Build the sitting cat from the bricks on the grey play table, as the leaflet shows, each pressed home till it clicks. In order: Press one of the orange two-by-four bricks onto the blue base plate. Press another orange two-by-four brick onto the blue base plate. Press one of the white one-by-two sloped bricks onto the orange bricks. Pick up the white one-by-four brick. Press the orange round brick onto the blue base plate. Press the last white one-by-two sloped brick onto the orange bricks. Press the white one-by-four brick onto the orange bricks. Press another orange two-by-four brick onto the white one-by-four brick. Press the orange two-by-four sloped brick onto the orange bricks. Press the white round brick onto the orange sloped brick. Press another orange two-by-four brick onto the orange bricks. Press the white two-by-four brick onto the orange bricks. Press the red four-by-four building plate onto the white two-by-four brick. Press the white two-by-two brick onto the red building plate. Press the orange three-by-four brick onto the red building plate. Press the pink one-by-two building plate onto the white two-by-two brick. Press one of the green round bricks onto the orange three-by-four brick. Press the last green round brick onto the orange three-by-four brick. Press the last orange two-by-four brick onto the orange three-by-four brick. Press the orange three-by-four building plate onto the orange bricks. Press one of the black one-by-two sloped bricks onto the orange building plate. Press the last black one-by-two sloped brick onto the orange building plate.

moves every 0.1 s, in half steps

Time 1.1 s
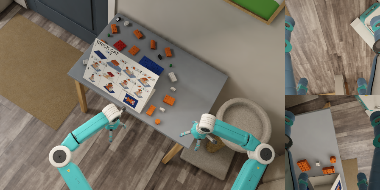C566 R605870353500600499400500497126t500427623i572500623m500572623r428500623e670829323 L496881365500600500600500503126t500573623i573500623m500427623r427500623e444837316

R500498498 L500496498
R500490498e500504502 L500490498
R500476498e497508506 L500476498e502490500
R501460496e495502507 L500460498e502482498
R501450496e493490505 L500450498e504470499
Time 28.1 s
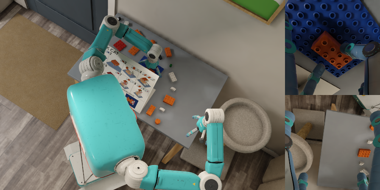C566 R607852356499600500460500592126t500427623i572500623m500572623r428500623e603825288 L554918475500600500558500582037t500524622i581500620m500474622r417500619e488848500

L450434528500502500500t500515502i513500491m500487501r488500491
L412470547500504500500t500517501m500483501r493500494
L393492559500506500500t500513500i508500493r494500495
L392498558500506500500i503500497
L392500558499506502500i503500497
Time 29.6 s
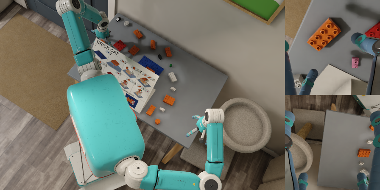C566 R607852356499600500460500592126t500427623i572500623m500572623r428500623e603825288 L478912517500600500569500572074t500544623i591500613m500456623r405500610e439803491

L479524511502502501500
L494516501
L498506499
L500500500
hold
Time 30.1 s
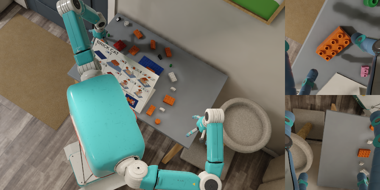C566 R607852356499600500460500592126t500427623i572500623m500572623r428500623e603825288 L473917520500600500570500572074t500544623i591500613m500456623r405500610e440805493

hold
hold
L500518500
L500538500t500496500i505500495m500504500
L500544500t500488500m500512500
L500536500t500491499i504500496m500513498r499500499
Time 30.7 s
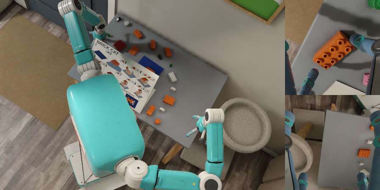C566 R607852356499600500460500592126t500427623i572500623m500572623r428500623e603825288 L473922520500600500570500572071t500542623i591500613m500458623r405500610e441811495

L498520499t500498500i505500496m500502500r498500498
Lt500491498i504500497m500512497r499500499
Lt500477492i501500499m500530489r501500501
Lt500466484i497500502m500544476r503500503
Lt500466483i495500504m500545474r505500504
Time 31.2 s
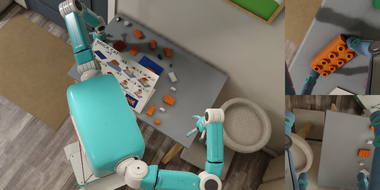C566 R607852356499600500460500592126t500427623i572500623m500572623r428500623e603825288 L473926520500600500570500572057t500535623i593500611m500464623r407500612e441813496

Lt500467484i495500504r506500505
L501488498t500469485i495500504m500544475r506500504
L501474498t500469486i494500504m500544476
L520464491500510500500i494500504r503500502
L552466476500526500500
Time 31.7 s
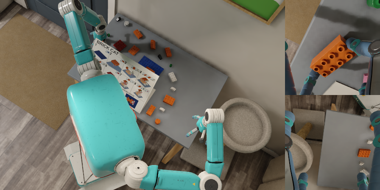C566 R607852356499600500460500592126t500427623i572500623m500572623r428500623e603825288 L474923520500600500570500571057t500534622i586500616m500464623r417500618e441810495

L579474464500538500500t500470486i495500503
L593484456498544499500
L596490454498546499500
L599490453500546500500
L598490455501546498500i498500501m500543477e539546521
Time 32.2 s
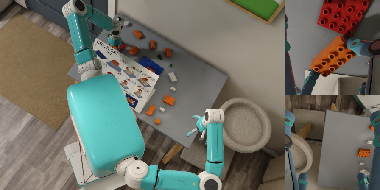C566 R607852356499600500460500592126t500427623i572500623m500572623r428500623e603825288 L500918508500600500594500535057t500534622i581500620m500464623r417500619e446818499

L599490453501548498500e550548521
L599490453500548500500
L596490454500546500500
L598490455500546500500i498500501
L599490453500548500500
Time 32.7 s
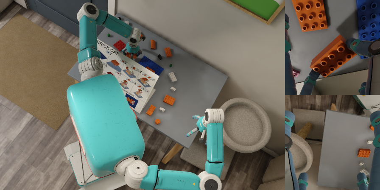C566 R607852356499600500460500592126t500427623i572500623m500572623r428500623e603825288 L525916496500600500600500495057t500534622i579500620m500464623r417500619e462832504

L598490452501548498500
L596490454501546498500
L594492454498546499500
L589494458500544500500
L569502467501534498500
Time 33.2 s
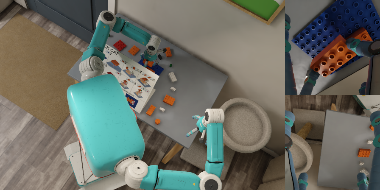C566 R607852356499600500460500592126t500427623i572500623m500572623r428500623e603825288 L554914483500600500586500449057t500534622i578500621m500464623r417500619e486844501

L538516481501518498500
L511518493
L501510498
hold
hold
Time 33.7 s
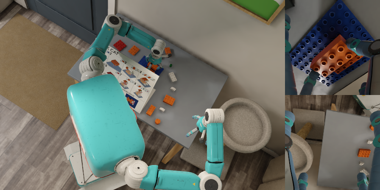C566 R607852356499600500460500592126t500427623i572500623m500572623r428500623e603825288 L560918480500600500581500442057t500534622i578500621m500464623r417500619e492847499

hold
hold
L498508499500502500500
L499518502
L497522501
L497518498
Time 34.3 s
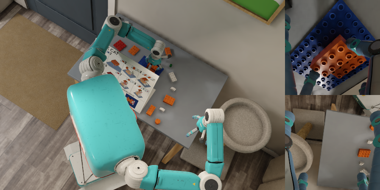C566 R607852356499600500460500592126t500427623i572500623m500572623r428500623e603825288 L560921481500600500581500441057t500534622i578500621m500464623r417500619e492849499

L498510496
L498506499e503500499
L500506500e503500499
L500504500e503500499
hold
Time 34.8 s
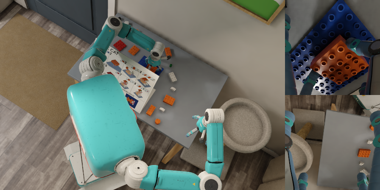C566 R607852356499600500460500592126t500427623i572500623m500572623r428500623e603825288 L559924481500600500581500441057t500534622i578500621m500464623r417500619e493849499

hold
L498510499
L498518499
L498522499
L497528498i499500500m500545476
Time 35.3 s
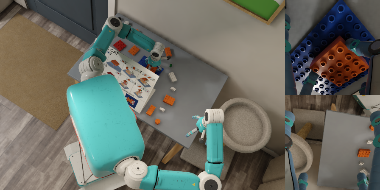C566 R607852356499600500460500592126t500427623i572500623m500572623r428500623e603825288 L560925481501600501581500441057t500533622i578500621m500463622r417500619e493850498

L497526498t500469485m500545475
Li499500500m500546474
hold
hold
L496510500t500483495m500527492r499500500
L496502500t500501500m500501501
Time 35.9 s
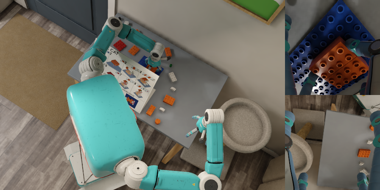C566 R607852356499600500460500592126t500427623i572500623m500572623r428500623e603825288 L560926480500600501581500441057t500533622i576500621m500462622r417500619e493850498

L496500500t500501500m500499501
Lt500502499m500498500
L497498501t500502500m500497500r501500501
L497496501t500506500i506500497m500494500r497500498
L497490501t500508501i511500494m500492500r492500494
L498486499i512500493m500492501r491500493
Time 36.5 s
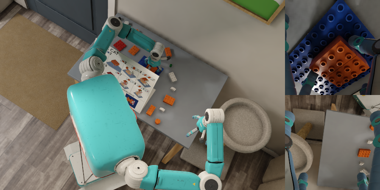C566 R607852356499600500460500592126t500427623i572500623m500572623r428500623e603825288 L559925480500600500581500441066t500539622i579500620m500459622r415500618e493850498

L500488500t500503501i511500493m500497501r493500495
Lt500501501i510500493m500501501
L498496499i508500494
Lm500502500r497500497
Lr496500497
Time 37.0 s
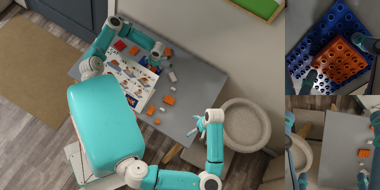C566 R607852356499600500460500592126t500427623i572500623m500572623r428500623e603825288 L559924480500600500581500441075t500544623i595500610m500455624r408500612e493849499

Li501500499e503486502
Le511476502
Lr497500497e511474502
Li501500499r497500497
Li502500498r497500497
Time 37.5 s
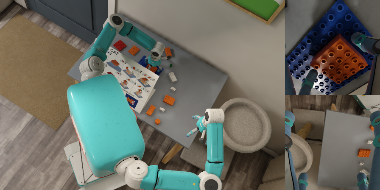C566 R607852356499600500460500592126t500427623i572500623m500572623r428500623e603825288 L559924480500600500581500441075t500544623i595500610m500456623r407500611e494844499

Lr498500498
hold
hold
L500480500r498500498
L501462498500504500500r498500498
L511450486501520498500r498500498
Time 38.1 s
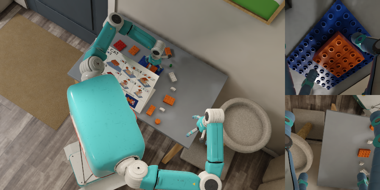C566 R607852356499600500460500592126t500427623i572500623m500572623r428500623e603825288 L560920480500600500580500440075t500544623i595500610m500456623r409500613e494842499

L524450468502540497500t500496500m500504500r495500496
L540468454506558494500t500488500m500512500
L547490447507572493500t500488500m500512500
L549500443505576491500t500488500i501500499m500512500
L549500443504576490500t500487500m500513500
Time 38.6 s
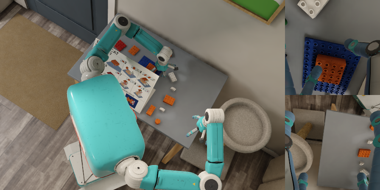C566 R607852356499600500460500592126t500427623i572500623m500572623r428500623e603825288 L571914468507600503536500407051t500532623i595500610m500467623r404500609e503842496

L549500443502578489500t500488500m500513500
L549500443499576490500t500495499m500508498
L549500443499576490500t500485493i499500500m500523490r502500502
L550500446497576489500t500496499i502500498m500506498r500500499
L548498448496574491500t500489495i501500499m500515493r501500501
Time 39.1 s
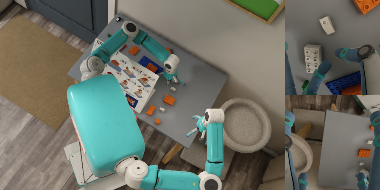C566 R607852356499600500460500592126t500427623i572500623m500572623r428500623e603825288 L586915452515599493458500409014t500515620i592500612m500488619r406500610e515845489

L543500453496568491500t500506503i504500496m500493504r499500499
L530506467497546493500t500506503i503500497m500492504r497500497
L514508481498526496500r497500498
L505506491
Li506500495
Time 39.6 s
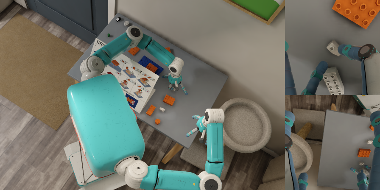C566 R607852356499600500460500592126t500427623i572500623m500572623r428500623e603825288 L592917445515598486432500426026t500520623i592500612m500481623r404500609e521847483

L497500501
Li503500497
Li502500498
hold
L498500499i502500498
L501516498i503500497
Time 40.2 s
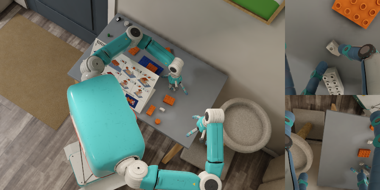C566 R607852356499600500460500592126t500427623i572500623m500572623r428500623e603825288 L592917445516598486433500426027t500520623i594500610m500480623r404500608e521848483

L504532498t500495500i502500498m500503500
L504536498m500504500
L501532498t500495500m500504500
L498518499t500495500m500505500
Lt500495500m500505500
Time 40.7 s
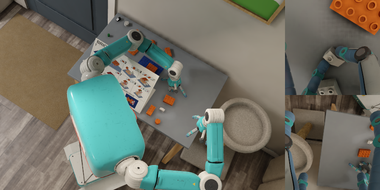C566 R607852356499600500460500592126t500427623i572500623m500572623r428500623e603825288 L593926445515598486433500426017t500514623i594500611m500484623r404500608e522852481

Lt500495500m500505500
Lt500499499m500501499
L498494499t500488492i501500499m500518489r502500502
L497484501t500477483i499500501m500532475r505500504
L493470507t500471477i496500503m500538465
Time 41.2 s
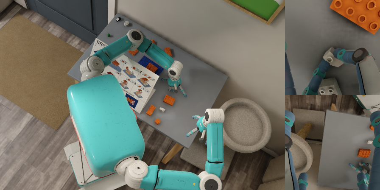C566 R607852356499600500460500592126t500427623i572500623m500572623r428500623e603825288 L593925445516598486433500426010t500511622i593500612m500487622r405500610e521852481

L473458528500498500500i495500504m500538465r505500504
L451456550500496500500i494500504r505500504
L432462569500494500500i494500504r505500504
L423472580500494500500r506500504
L420482585500494500500i495500503r506500504e413466550
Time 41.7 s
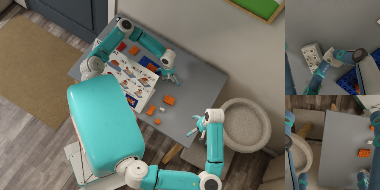C566 R607852356499600500460500592126t500427623i572500623m500572623r428500623e603825288 L581916457516598487435500424009t500510622i586500617m500488622r412500615e506844494

L417490585499494502500i495500503m500538464r506500504
L417494585499494502500i495500503r506500503
L418496584500492500500
L424496578500492500500i497500501r504500502
L435502568r504500502
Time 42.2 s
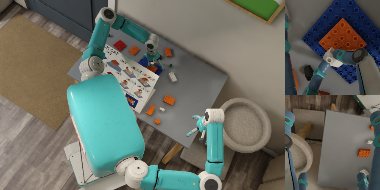C566 R607852356499600500460500592126t500427623i572500623m500572623r428500623e603825288 L557914483517598487441500419009t500510622i579500620m500488622r421500620e482836503

L457512544502498501500
L480518521502498501500i497500501r503500501
L494514506
L498506499
hold
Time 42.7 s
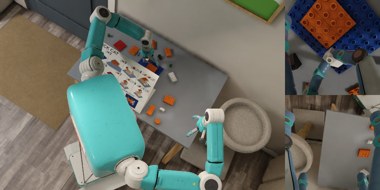C566 R607852356499600500460500592126t500427623i572500623m500572623r428500623e603825288 L551918489517598488442500419009t500510622i576500621m500488622r425500622e477836503

hold
hold
L497510501
L496520500500498500500
L498522499
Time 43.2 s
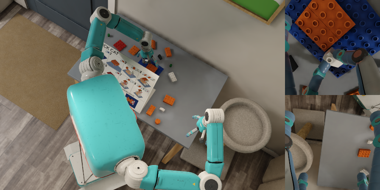C566 R607852356499600500460500592126t500427623i572500623m500572623r428500623e603825288 L551920489517598488442500418009t500510622i576500622m500488622r425500622e477837503

L501518498
L499512497
L498506499
L498504499
L498504499
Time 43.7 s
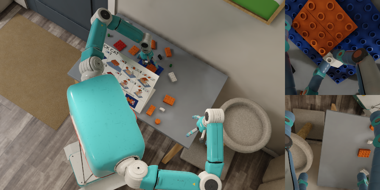C566 R607852356499600500460500592126t500427623i572500623m500572623r428500623e603825288 L551924489517598488443500418009t500510622i576500622m500488622r425500622e478839503

hold
L497502501
hold
hold
L498508499
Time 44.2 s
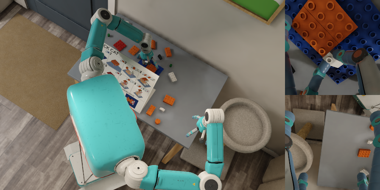C566 R607852356499600500460500592126t500427623i572500623m500572623r428500623e603825288 L551924489517598488443500418009t500510622i576500622m500488622r425500622e478839503

L498514499
L497516501
L498516499
L498518499
hold
L497518501t500473478m500537466
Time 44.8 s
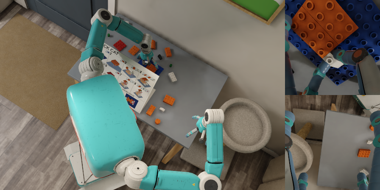C566 R607852356499600500460500592126t500427623i572500623m500572623r428500623e603825288 L551925489517598489443501418008t500510621i576500622m500488621r424500621e478840503

hold
hold
L497520501
L497522501
L497524501
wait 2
Ri502500499r498500499
Ri508500496r492500496
Ri516500491r484500491
Ri516500491r484500491
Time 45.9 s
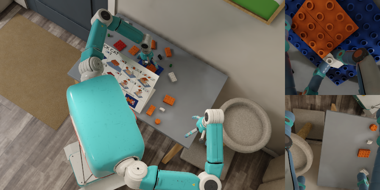C566 R607852356499600500460500592126t500427623i582500618m500572623r418500618e603825288 L551925489516598489443501418008t500510621i576500622m500488621r424500621e479840503

hold
Ri510500493r490500493
Ri508500494r492500494
hold
hold
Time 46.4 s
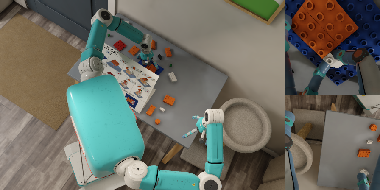C566 R607852356499600500460500592126t500427623i595500609m500572623r405500609e603825288 L551925489516598489443501418008t500510621i576500622m500488621r424500621e479840503

R495508509500494500500t500508500m500492500e499492497 L497512501t500485491m500522486
R486520515501488498500t500512500m500488500e499484497 L497502501t500501500m500501500
R471538524502478497500t500511500m500489500e500488500 L497500501t500501500m500499500
R460556532503468495500t500509499m500490499e502506513 Lt500502500m500498500
R452568536504460493500t500507500m500490500 L498500499t500503500m500497500
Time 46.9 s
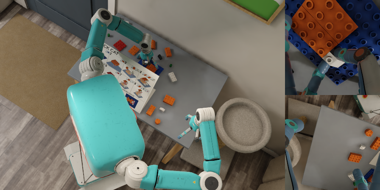C566 R600863362502600502443500582103t500442623i596500609m500558623r404500609e603824289 L551925489517598488443500418014t500513622i576500622m500485622r424500621e478840503

R447576540504458493500t500505500m500489500 L498494499t500504500i501500499m500497500r499500499
R446576542506456494500t500505500m500488500 L498482499m500497500r498500499
R446576542508456495500t500506500m500489500 L498466499i503500499m500499500r497500499
R447576540508458495500t500507500m500489500 L488442500500494500500t500502500i511500494m500498500r489500494
R446576542508458495500t500508500m500488500 L474430500502484504500t500503501i512500494m500498501r487500492
